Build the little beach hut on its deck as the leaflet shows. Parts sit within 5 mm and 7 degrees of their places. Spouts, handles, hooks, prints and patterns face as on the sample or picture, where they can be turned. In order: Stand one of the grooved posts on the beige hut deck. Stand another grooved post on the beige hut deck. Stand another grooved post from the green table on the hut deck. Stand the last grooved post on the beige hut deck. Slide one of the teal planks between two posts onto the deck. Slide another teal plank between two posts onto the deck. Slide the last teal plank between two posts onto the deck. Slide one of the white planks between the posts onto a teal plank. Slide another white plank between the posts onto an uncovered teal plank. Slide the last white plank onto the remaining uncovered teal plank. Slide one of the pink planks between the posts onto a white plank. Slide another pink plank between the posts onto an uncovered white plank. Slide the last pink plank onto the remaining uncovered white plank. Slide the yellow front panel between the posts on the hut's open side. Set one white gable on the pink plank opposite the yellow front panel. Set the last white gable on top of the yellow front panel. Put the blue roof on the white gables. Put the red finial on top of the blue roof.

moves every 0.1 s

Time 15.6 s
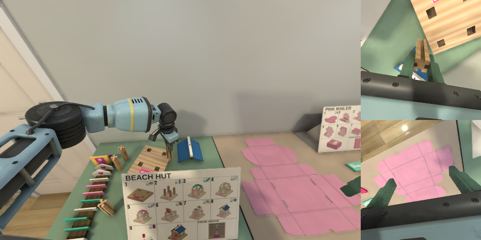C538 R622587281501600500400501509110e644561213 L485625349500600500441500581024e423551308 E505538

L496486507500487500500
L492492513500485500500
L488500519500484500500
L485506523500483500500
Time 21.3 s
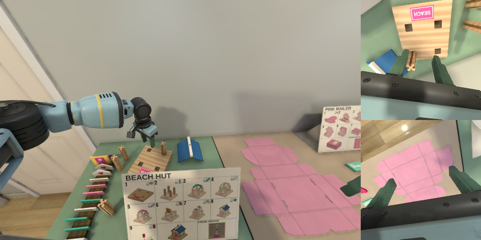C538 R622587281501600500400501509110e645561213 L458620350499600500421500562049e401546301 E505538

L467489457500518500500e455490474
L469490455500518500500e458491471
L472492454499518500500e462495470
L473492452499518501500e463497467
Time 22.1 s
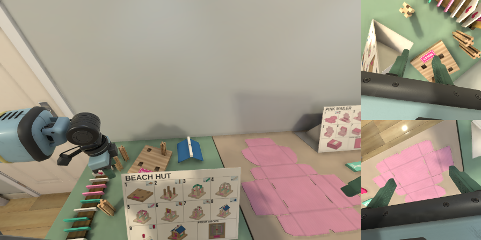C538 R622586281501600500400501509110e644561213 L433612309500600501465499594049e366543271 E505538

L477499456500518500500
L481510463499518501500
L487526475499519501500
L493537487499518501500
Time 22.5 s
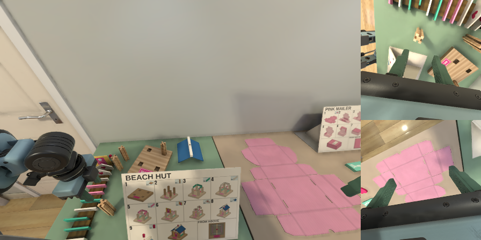C538 R622586281501600500400501509110e645561213 L425616293500600501493499600049e358548256 E505538

L497541495500515500500
L499537499500512500500e503505508
L500526500500507500500
L500513501500503500500
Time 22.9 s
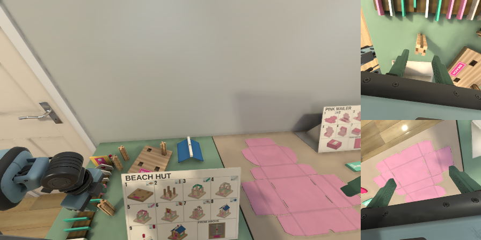C538 R622586281501600500400501509110e644561213 L424631292500600500511500599049e359551258 E505538

hold
hold
hold
L500504500
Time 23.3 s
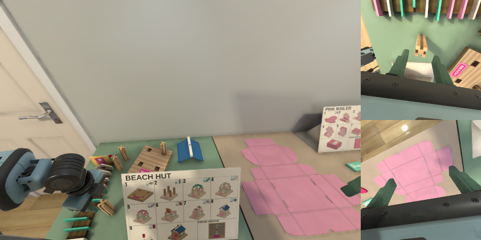C538 R622586281501600500400501509110e644561213 L424633292500600500512500599049e359551258 E505538

L500508500
L500514499499499500500
L500519500
L500522500
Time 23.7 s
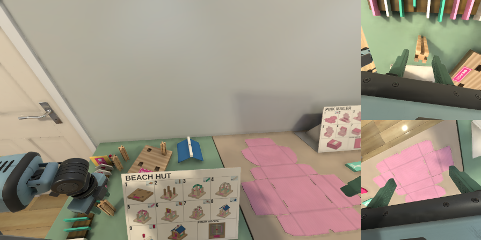C538 R622586281501600500400501509110e644561213 L424640291500600499511501599049e360553261 E505538

L500520500
L500515500
L500510500
L500505500
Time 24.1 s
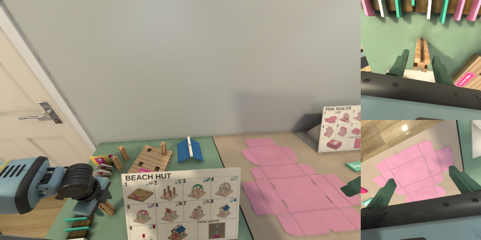C538 R622586281501600500400501509110e644561213 L424646291500600499511501599049e362555263 E505538

hold
L500500500
L500500500500500500460
L500500500500500500460
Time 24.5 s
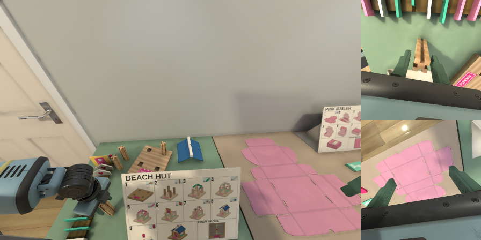C538 R622586281501600500400501509110e644561213 L424646291500600499511501599033e362555263 E505538

L500500500500500500460
hold
hold
hold
L500495500
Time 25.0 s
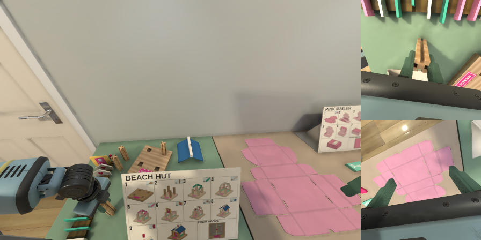C538 R622586281501600500400501509110e644561213 L424646291500600499511501599024e362555263 E505538

L500488500
L500476500500501500500
L500466500
L501457501500502500500
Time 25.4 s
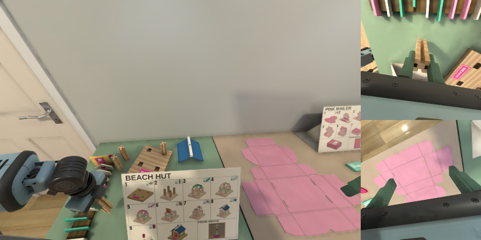C538 R622586281501600500400501509110e644561213 L424634292500600500512500599024e360552259 E505538

L502452504500503500500e496486491
L508455513500503500500e502485505
L515462524500503500500e510484522
L521476535499503500500e518485536
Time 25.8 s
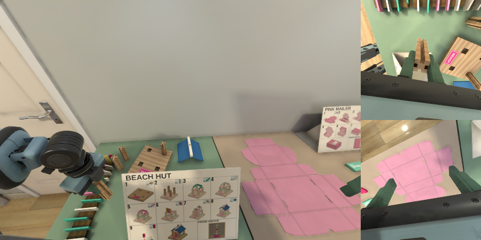C538 R622587281501600500400501509110e645560213 L428615299500600500517500599024e361546261 E505538

L524489542500502500500e524488541
L526496545500502500500e528491542
L526499545500502500500e531494540
L527500544501502499500e532496536
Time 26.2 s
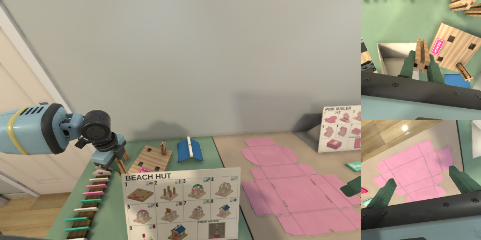C538 R622587281501600500400501509110e644561213 L440614319500600499520501598024e373542280 E505538

L530499543501502499500
L534500538501502500500
L538500533501503500500
L542504528501503500500
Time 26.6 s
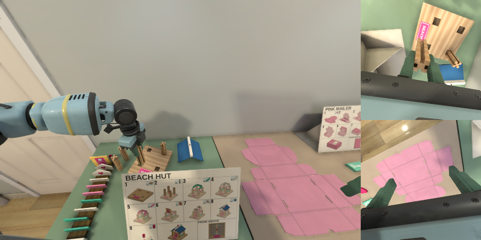C538 R622586281501600500400501509110e644560213 L455614335500600499524501597024e389541294 E505538

L542512522500503500500e541505525
L531527515e533512518
L517540508501502500500e521520511
L506543504501502500500e512522505
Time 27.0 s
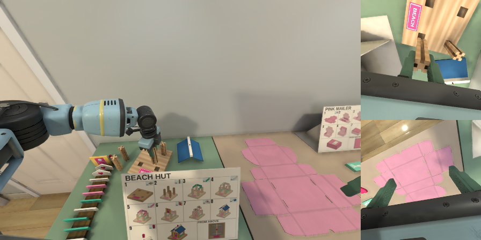C538 R622587281501600500400501509110e644560213 L467627340499600499527501596024e403547302 E505538

L501539501500502500500e507520503
L500526500
L499518499
L500505501
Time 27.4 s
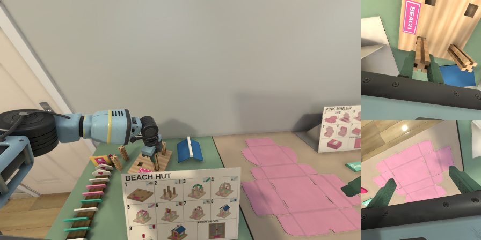C538 R622586281501600500400501509110e644561213 L467637341500600499529501596024e406553303 E505538

hold
hold
L500500499
L500501499
L499502499
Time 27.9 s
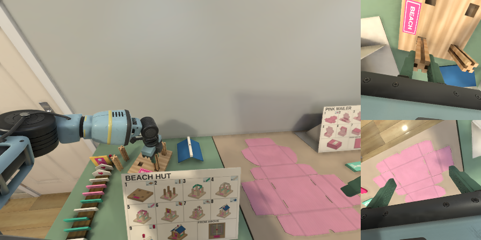C538 R622586281501600500400501509110e644561213 L467638340500600499529501596024e406554303 E505538

L499504500
L500505500
L500505500
L500505500
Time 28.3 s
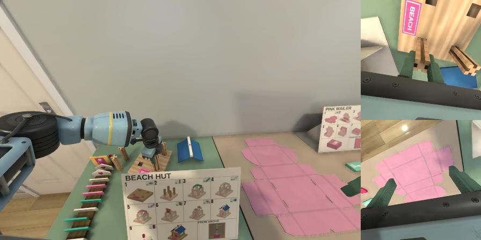C538 R622586281501600500400501509110e644561213 L467640340500600499529501596024e406555303 E505538

L500506500
L500506500
L500506499
L500507499
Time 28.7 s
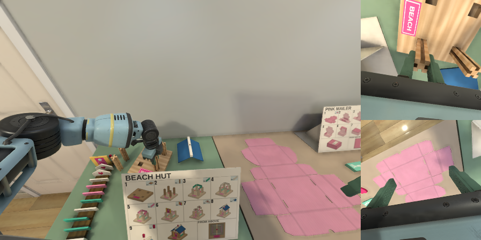C538 R622586281501600500400501509110e644561213 L467642340500600500529500596024e407556304 E505538

L500508500
L500509500
L500509499
L500508499
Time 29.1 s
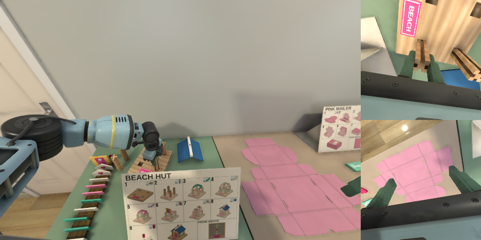C538 R622586281501600500400501509110e644561213 L467644340499600500529500596024e407558304 E505538

L500508500
L499508500500500500500
L500500500
hold
